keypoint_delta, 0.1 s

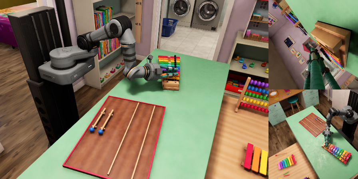R 256 578 1002, 89 21 41, -19 98 -9, 16. Base. Camera 665, 1 58 81, 100 -2 0

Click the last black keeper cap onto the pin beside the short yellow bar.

R502509500498501501502487503 B500500500
